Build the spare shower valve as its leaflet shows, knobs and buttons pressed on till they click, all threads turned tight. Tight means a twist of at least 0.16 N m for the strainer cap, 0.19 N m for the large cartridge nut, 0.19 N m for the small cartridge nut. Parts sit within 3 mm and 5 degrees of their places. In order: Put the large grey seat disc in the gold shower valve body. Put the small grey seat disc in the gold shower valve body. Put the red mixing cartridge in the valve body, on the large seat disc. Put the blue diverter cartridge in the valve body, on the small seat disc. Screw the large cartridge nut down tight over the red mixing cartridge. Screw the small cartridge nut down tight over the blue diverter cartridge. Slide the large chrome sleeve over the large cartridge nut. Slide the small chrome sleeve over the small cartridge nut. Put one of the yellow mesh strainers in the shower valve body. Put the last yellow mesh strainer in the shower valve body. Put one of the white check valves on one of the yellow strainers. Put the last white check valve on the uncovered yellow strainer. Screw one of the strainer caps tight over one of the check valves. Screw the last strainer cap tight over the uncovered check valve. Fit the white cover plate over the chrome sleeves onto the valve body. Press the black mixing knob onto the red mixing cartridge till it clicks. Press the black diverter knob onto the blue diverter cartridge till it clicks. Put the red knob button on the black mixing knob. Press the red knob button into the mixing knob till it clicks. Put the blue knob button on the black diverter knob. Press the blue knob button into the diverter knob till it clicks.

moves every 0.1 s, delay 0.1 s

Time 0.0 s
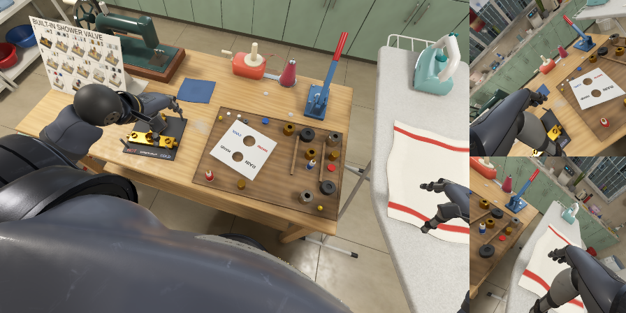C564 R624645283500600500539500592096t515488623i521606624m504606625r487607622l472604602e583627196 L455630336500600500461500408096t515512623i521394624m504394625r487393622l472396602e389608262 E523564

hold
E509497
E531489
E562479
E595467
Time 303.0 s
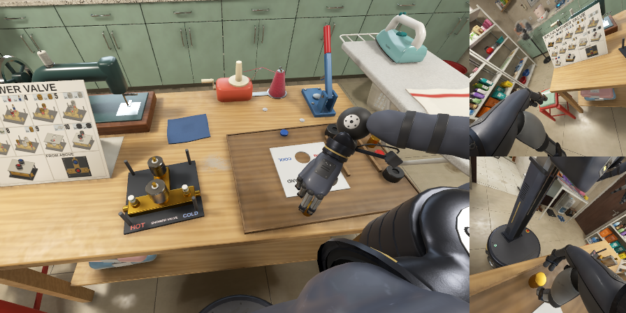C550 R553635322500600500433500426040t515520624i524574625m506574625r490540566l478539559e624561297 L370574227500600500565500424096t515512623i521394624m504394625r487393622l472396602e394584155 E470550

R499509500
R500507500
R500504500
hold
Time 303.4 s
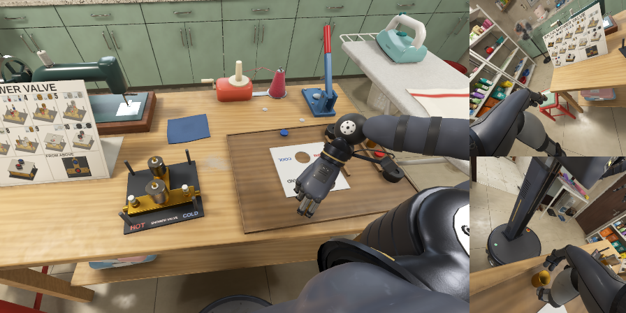C550 R553639322500600500433500426040t515520624i524574625m506574625r490540566l478539559e623560298 L370574227500600500565500424096t515512623i521394624m504394625r487393622l472396602e394584155 E470550

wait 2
Rt500505500i500496500m500495500
R500501500
Rt500505500i500496500m500495500
Rt500504500i500496500m500495500
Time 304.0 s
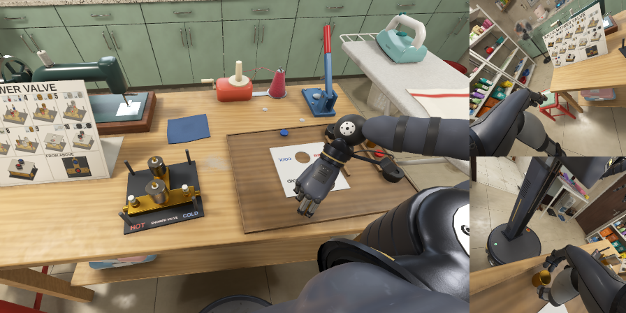C550 R553640322500600500433500426035t515522624i524572625m506572625r490540566l478539559e623560298 L370574227500600500565500424096t515512623i521394624m504394625r487393622l472396602e394584155 E470550

Rt500504500i500496500m500495500
Rt500501500i500496500m500495500
Rt500499500i500496500m500499500
Ri500496501
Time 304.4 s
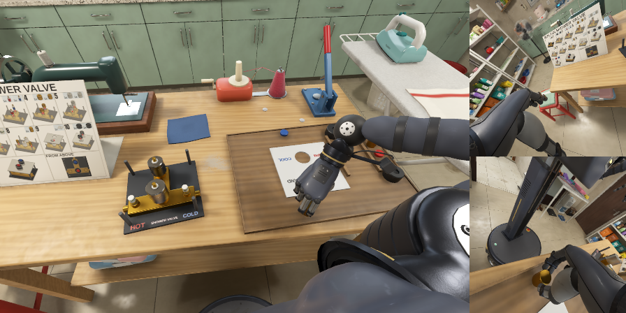C550 R553640322500600500433500426026t515526625i524567625m506566626r490540566l478539559e623560299 L370574227500600500565500424096t515512623i521394624m504394625r487393622l472396602e394584155 E470550

Ri500498501m500501500
Rt501510498i499498499m500495498r500500499
Rt501518495i499493497m499491497r500500497l501501498
Rl501501497
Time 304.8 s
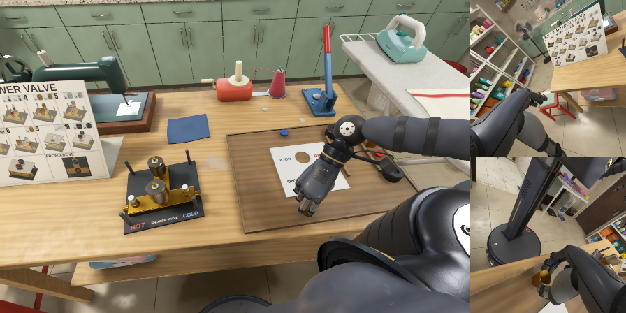C550 R553640322500600500433500426025t515525624i524565626m506565625r490540566l478539559e623560299 L370574227500600500565500424096t515512623i521394624m504394625r487393622l472396602e394584155 E470550

R500498500500499500500t501516496i499492498m500491497r500500497
R500491500500494500500r500500497l501500498
R496483500500489500500r500500497l500500498
R479478500500487500500r500500497l500500498
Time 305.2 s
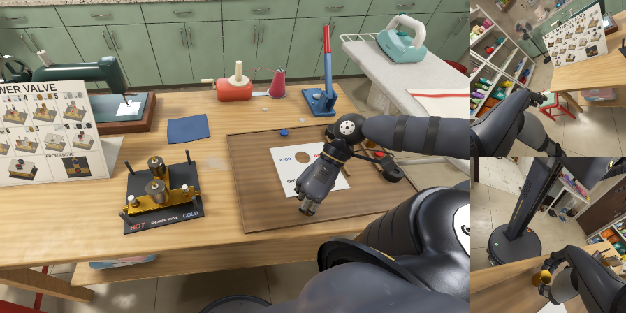C550 R553639322500600500434500425023t515527624i524565625m506564625r490540562l479540556e623560299 L370574227500600500565500424096t515512623i521394624m504394625r487393622l472396602e394584155 E470550

R462476501500486500500t501517495r500500497l500500498
R452479502500486499500t501520494i498491497m499490496r500501497l500501498
R448484502500487500500t502522494i498490497m499489496l500501498
R447487501500487500500t502523493m499488495l500501498e455488551 Le500501500
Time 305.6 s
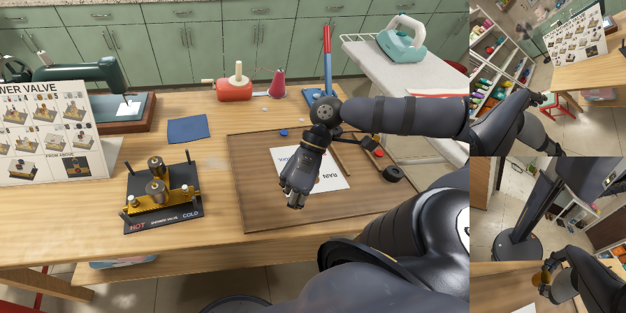C550 R539629322500600500452500412022t515527624i524564625m507564625r490540558l479540553e614558313 L370574227500600500565500424096t515512623i521394624m504394625r487393622l472396602e394584155 E470550

R448487501500486500500r500501499e449486548
R448486501500486500500i499489496l500501499e447486542
R447486501500487501500
R447486501500487501500r499501499
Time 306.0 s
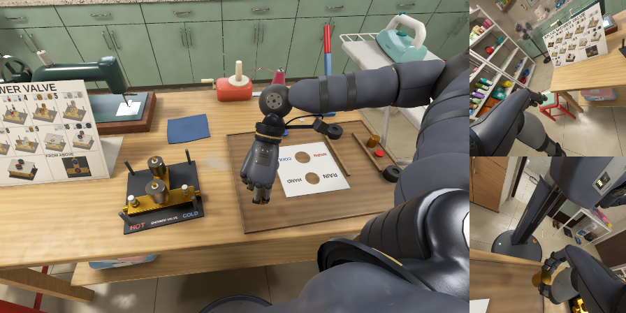C550 R516623323501600500472500404022t515527624i524564625m506564625r490541557l478541551e592553334 L370574227500600500565500424096t515512623i521394624m504394625r487393622l472396602e394584155 E470550

R448487501500486501500
R448487501500486500500e439491519
R447487502500487500500e438490513
R447486502500488501500e440494508 Le500499499
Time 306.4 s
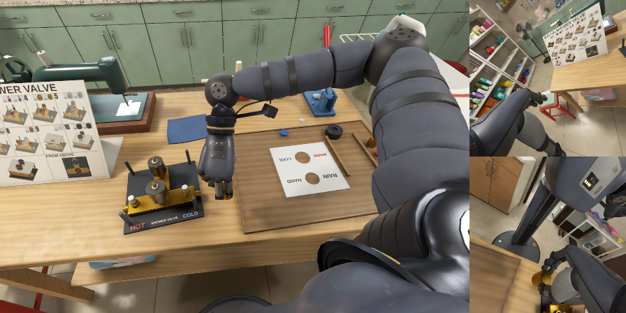C550 R493618323500600500492500400022t515527624i524564625m506564625r490542556l478542551e566550345 L370574227500600500565500424096t515512623i521394624m504394625r487393622l472396602e394584155 E470550

R448486501500490501500e442496503
R448488501500491500500
R448490501501491500500
R447493501501491501500e440500489
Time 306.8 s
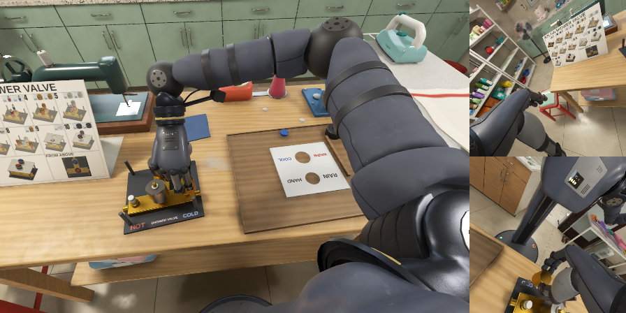C550 R472612324500600499507499400022t515527624i524564625m506564625r490542556l478542551e540548347 L370574227500600500565500424096t515512623i521394624m504394625r487393622l472396602e394584154 E470550

R446496501500491501500
R447501501500491500500
R450508501501491500500
R460519501501491501500
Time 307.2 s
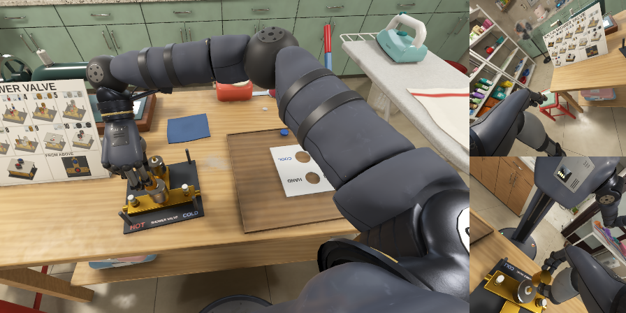C550 R446609324501600499522499402022t515527624i524564625m506564625r490542556l478542551e513550340 L370574227500600500565500424096t515512623i521394624m504394625r487393622l472396602e393583155 E470550

R471526501501490501500t501523493i498490497r500501500
R481524502501487500500e466525473
R489518502501485500500e472521475 Le501499498
R495510501501490500500
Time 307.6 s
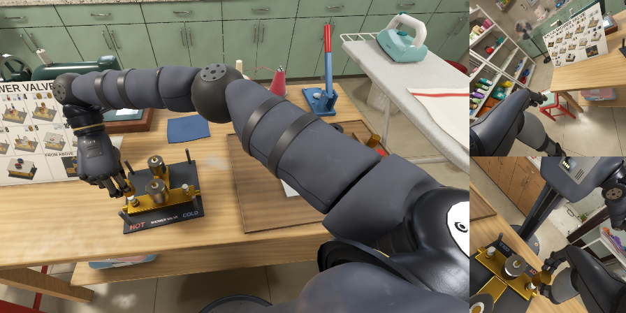C550 R432617324500600499538499407022t515527624i524564625m506564625r490543556l478542551e493558328 L370572227500600500565500424096t515512623i521394624m504394625r487393622l472396602e393583155 E470550

hold
hold
hold
hold
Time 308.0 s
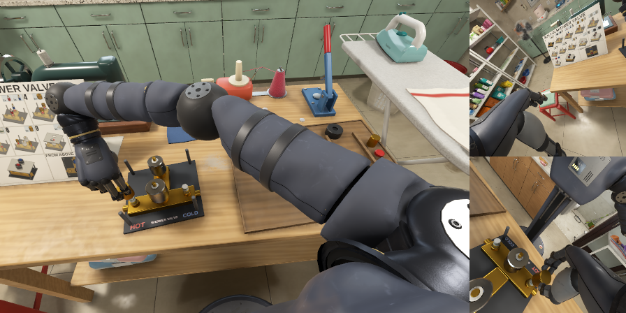C550 R431621325500600500546500411022t515527624i524564625m506564625r490543556l478542551e489562324 L370574227500600500565500424096t515512623i521394624m504394625r487393622l472396602e394583154 E470550

hold
hold
hold
R500504500 Le504497498
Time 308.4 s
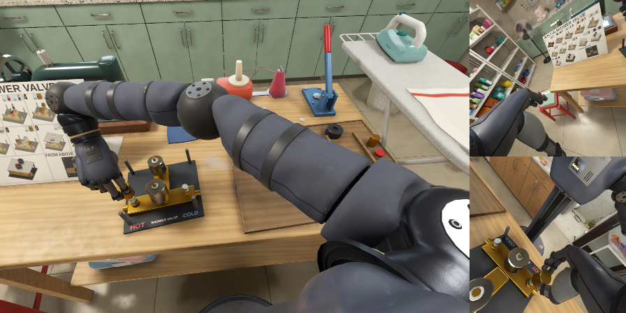C550 R431621325500600500546500411022t515527624i524564625m506564625r490543556l478542551e489562324 L370573227500600500565500424096t515512623i521394624m504394625r487393622l472396602e394583154 E470550

R500509499
R500513499
R500515500
R500516500
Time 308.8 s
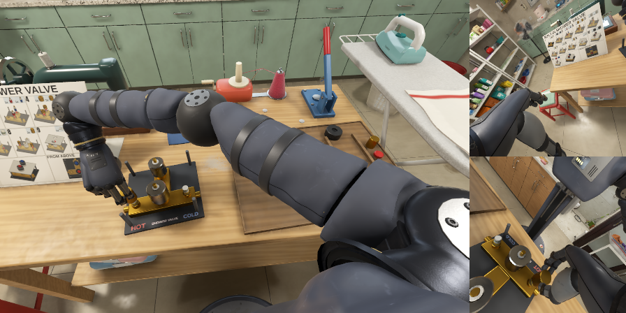C550 R431627325500600500546500411022t515527624i524564625m506564625r490543556l478542551e488565323 L370575227500600500565500424096t515512623i521394624m504394625r487393622l472396602e395584154 E470550

R500515500
R500510500
R501506500
hold
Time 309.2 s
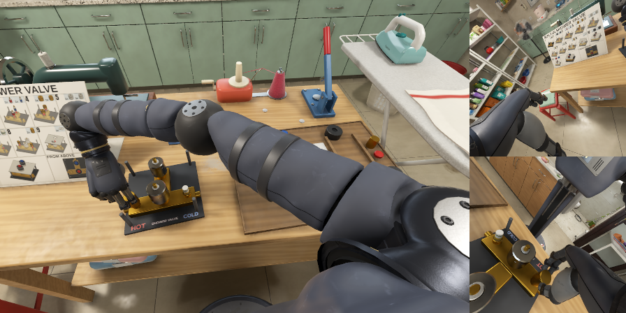C550 R431633324500600500546500411022t515527624i524564625m506564625r490543556l478542551e487569321 L370575227500600500565500424096t515512623i521394624m504394625r487393622l472396602e395584154 E470550

hold
hold
hold
R500500500500509500500t503532487i497486495m500483492
R500500500500521500500t504535485i497484494m499482491
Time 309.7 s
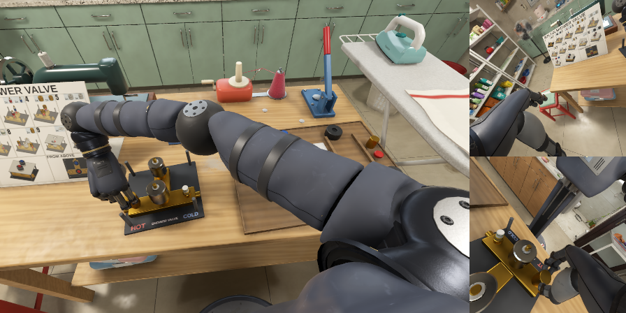C550 R431633325500600500546500411022t515527624i524564625m506564625r490543556l478542551e488569322 L370575227500600500565500424096t515512623i521394624m504394625r487393622l472396602e395584154 E470550

R500500500500534501500t504536484i497483494m499481491
R501500500500545501500
R501500500499550501500
R500500500499551500500
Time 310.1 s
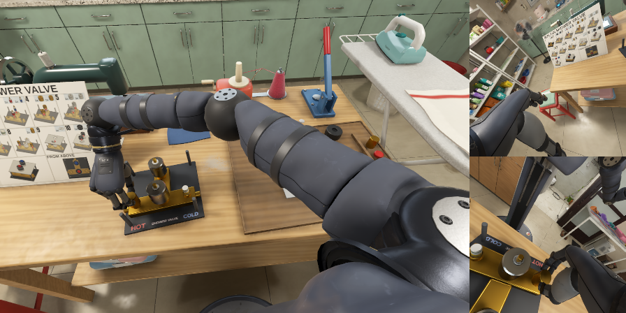C550 R431633325500600501500501400021t515528624i524564625m507564625r490543556l478542551e502570333 L370575227500600500565500424096t515512623i521394624m504394625r487393622l472396602e395584154 E470550

R500500500500551500500e547494523
R500500499500549500500
R500500499499543501500e529481512
R500500499500537501500e518470508
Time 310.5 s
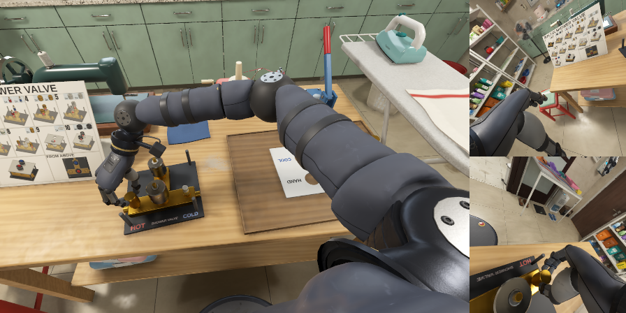C550 R431633325500600501438501422021t515528624i524564625m507564625r490543556l478542551e521568343 L370575227500600500565500424096t515512623i521394624m504394625r487393622l472396602e394584154 E470550

R500500500500534500500
R499500500500531500500
R499500500500527500500
R500500499500525500500e494477497
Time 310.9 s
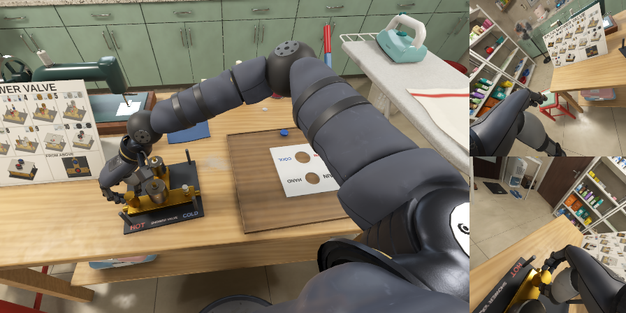C550 R431632325500600500404500471021t514528624i524563625m507564625r490543556l478542551e526554345 L370574227500600500565500424096t515512623i521394624m504394625r487393622l472396602e394583154 E470550

R500501499500525499500e498502500
R500501499500531499500e506530504
R499500500501538500500t508537484i497485495m498480490e506544502
R499500501501544500500
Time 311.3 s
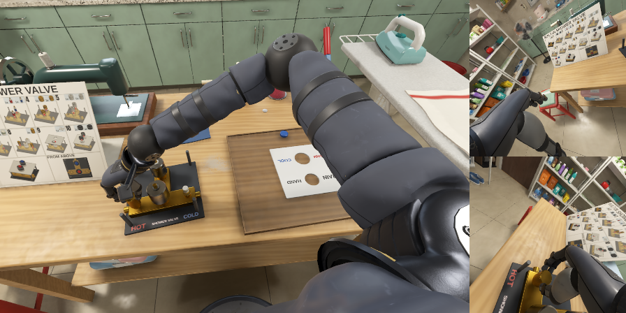C550 R431633324501600499401501511021t512528624i524563625m507565625r490543556l478542551e526555345 L370575227500600500565499424096t515512623i521394624m504394625r487393622l472396602e395584153 E470550

R499500501501549500500
R499501500501551500500e468516488
R499500500501551500500
R499500501501551499500e459514480
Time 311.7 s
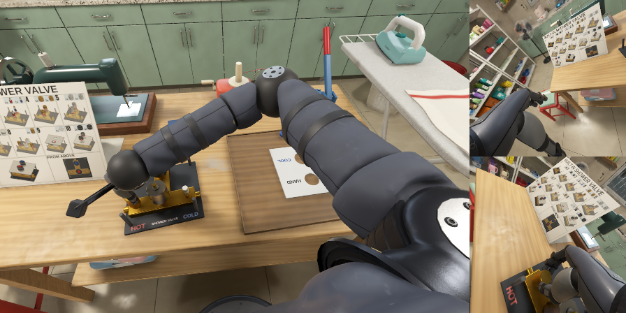C550 R431633325499600499431500572021t515528624i523564625m505564625r490543556l478542551e519566343 L370575227500600500565500424096t515512623i521394624m504394625r487393622l472396602e395584154 E470550

R499500501500552499500e457507477
R499500501500552499500
R499500501501552498500e463513473
R499500501500551498500
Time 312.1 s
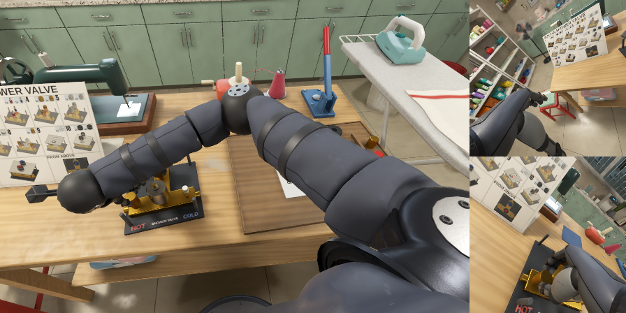C550 R431633325499600499490501599021t515528624i523564625m505564625r490543556l478542551e503571334 L370575227500600500565500424096t515512623i521394624m504394625r487393622l472396602e395584154 E470550

R499500501500551499500e471510473
R500500500500540499500e476500479
R500500500501520499500
hold
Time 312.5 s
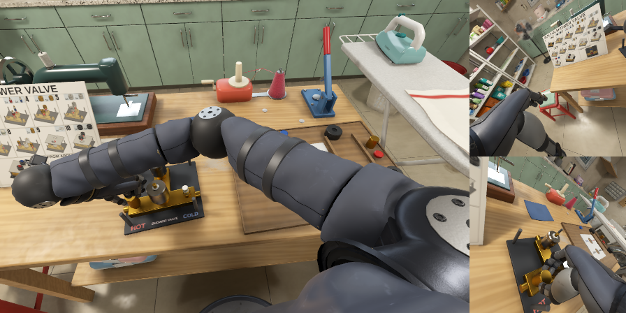C550 R431633325499600500560501580021t514528624i523564625m505564625r490543556l478542551e491575324 L370575227500600500565500424096t515512623i521394624m504394625r487393622l472396602e395584154 E470550

hold
R499499501499495499500t504528490i499487496m500485494
R499498501499488499500t501510498i500496499m500495498
R499498500500480499500t500499500i500501500m500501500
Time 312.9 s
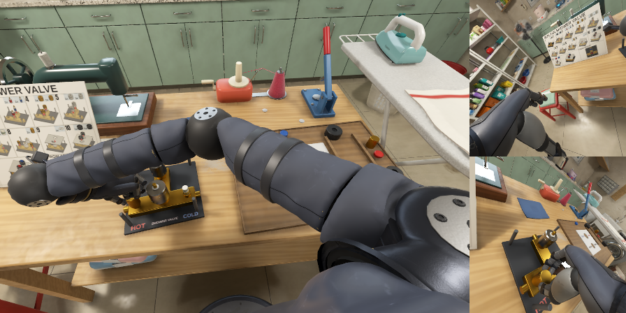C550 R431633325499600500565500576021t515528624i523564625m505564625r490543556l478542551e491574324 L370575227500600500565500424096t515512623i521394624m504394625r487393622l472396602e394584154 E470550

R499499500500473500500t500498500i499502500m500502500
R500499500500462500500t500497500i499503500m500503500
R500500500500452499500t500496500i500504500m500503500
R501500500500447499500t500496500m501504500r500499502l501498502
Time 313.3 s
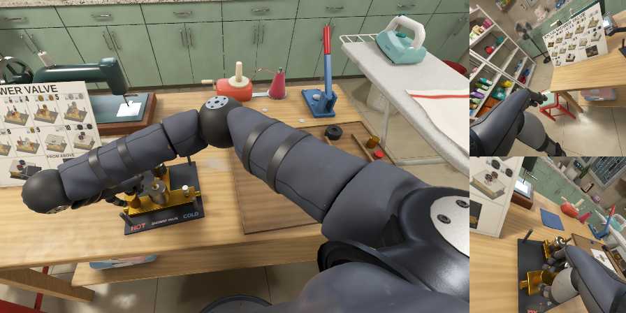C550 R430633325499600500529500596027t515525624i523567626m505568625r490543556l478542551e497571330 L370575227500600500565500424096t515512623i521394624m504394625r487393622l472396602e395584154 E470550

R501500500500446500500t500498500m501502500r500498506l500499503
R501499500500447500500i501501500r500499504l501498506
R501500500500447500500t500501500l500499504
R501500501499446500500r500500502l500500502e541488517
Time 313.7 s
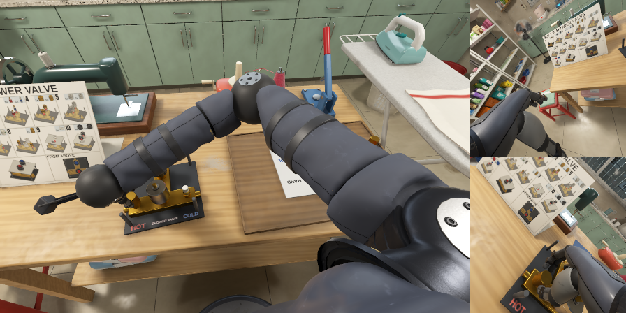C550 R430633324500600500451500587034t514522624i523570626m506571625r490541561l478540555e512566340 L370575227500600500565500424096t515512623i521394624m504394625r487393622l472396602e395584154 E470550

R500500501499447500500l500500502
R500500501499454500500r500500502e521486507
R500500501499462500500r500500502
R500499501499466501500r500500502l501500501
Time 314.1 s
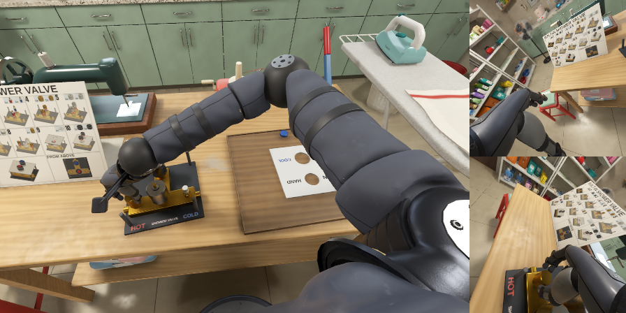C550 R431633324501600500404501529033t515523624i524571626m506570625r490541563l478539558e526561345 L370575227500600500565500424096t515512623i521394624m504394625r487393622l472396602e395584153 E470550

R500500502500469501500r500500502l501500501
R500500502500471501500
R499500502500472500500r500499501l500500501
R499500501500470500500r500499501e499533498
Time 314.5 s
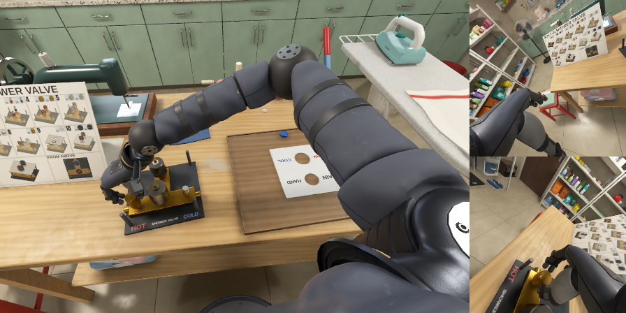C550 R431633324500600500402500481033t515523624i524571626m506570625r490541565l479539559e527558346 L370576227500600500565500424096t515512623i521394624m504394625r487393622l472396602e395584153 E470550

R500500500500465500500e496544495
R501500500499461500500e487543490
R501500500499456500500
R501501500500450500500
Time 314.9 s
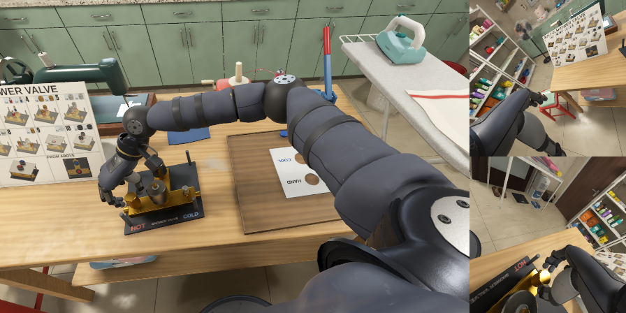C550 R431633325500600500423500436033t515523624i524571626m506570625r490540566l478539560e525573343 L370575227500600500565500424096t515512623i521394624m504394625r487393622l472396602e395584153 E470550

R499500500501447500500
R499500500501446500500
R500500500501446500500e442487468
R500499501501446499500
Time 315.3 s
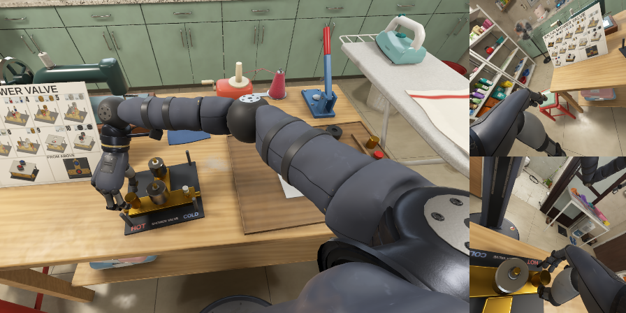C550 R431633324499600500489499401033t515523624i524571626m506570625r490540566l478539560e506576334 L370575227500600500565500424096t515512623i521394624m504394625r487393622l472396602e395584153 E470550

R500498501501458499500
R500498500501479499500
hold
hold
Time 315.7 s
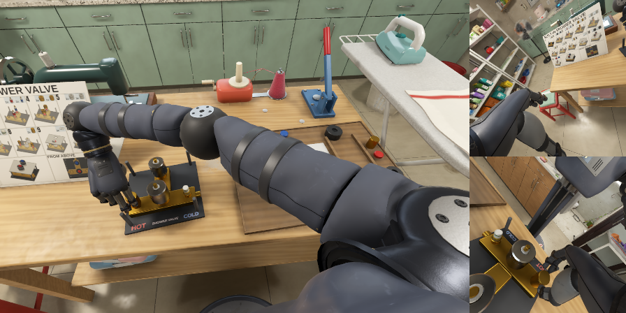C550 R431633324500600499546499411033t515523624i524571626m506570625r490540566l478539560e489572322 L370575227500600500565500424096t515512623i521394624m504394625r487393622l472396602e395584154 E470550

hold
hold
hold
R499501500
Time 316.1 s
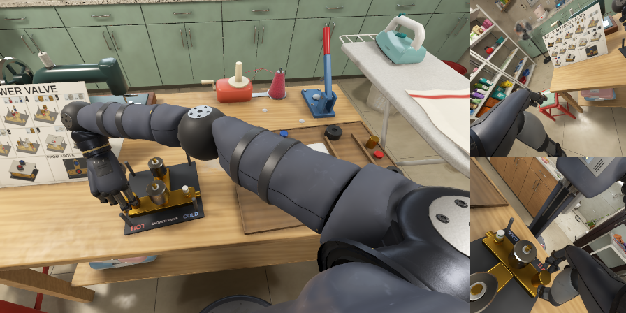C550 R431633325500600499546499411033t515523624i524571626m506570625r490540566l478539560e488572321 L370575227500600500565500424096t515512623i521394624m504394625r487393622l472396602e395584153 E470550

hold
hold
hold
R501501500500502500500t500505500i500494500m500495500
R501501500500504500500
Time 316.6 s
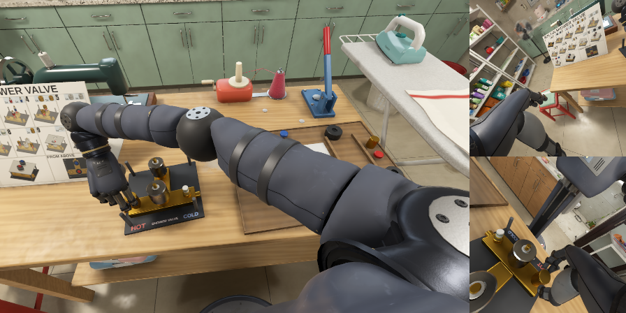C550 R431633325500600500546500411033t515523624i524571626m506570625r490540566l478539560e488572321 L370575227500600500565500424096t515512623i521394624m504394625r487393622l472396602e395584154 E470550

R501500501500504500500t500505500i500493500m500495500
R500500500500503500500t501499500i500498500m500495500
R500500500500504500500t501507499i499495499m500497499
R500500500500507500500t503521494i498489496m500491496r500500498l501500498
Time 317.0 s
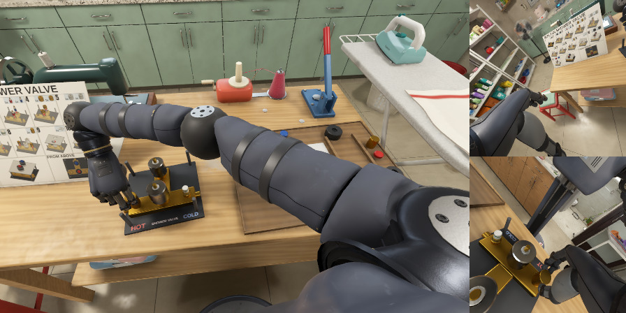C550 R431633325500600500541500409025t514525625i524566626m506565626r490540566l478539560e489572322 L370575227500600500565500424096t515512623i521394624m504394625r487393622l472396602e395584154 E470550

R500500501500516501500t504534487i497483494m500486493r500500497e516501516
R500500500500525501500t505536484i497481492m499484492r500500497l501500497
R501500500500538500500t505536485i497479493m499484493r500500497
R501500500500548500500r500500497l501500498e551505533
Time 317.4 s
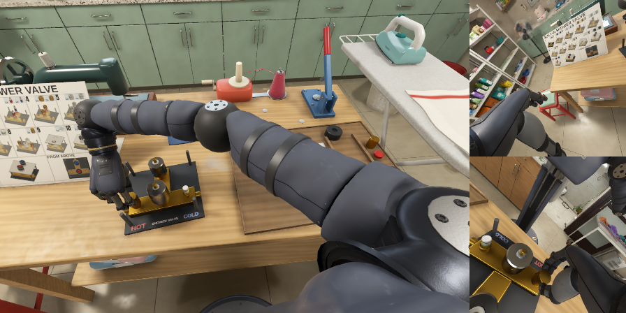C550 R431634325500600500525500403022t514528624i524565626m507564625r490540564l479539558e496573328 L370575227500600500565500424096t515512623i521394624m504394625r487393622l472396602e395584154 E470550

R500500500500553500500r500500497l500500498
R500500499500553500500r500500497l500500498
R500500499500549501500e545495519
R500500499500544501500t507536484r500501497l500501498e534482515
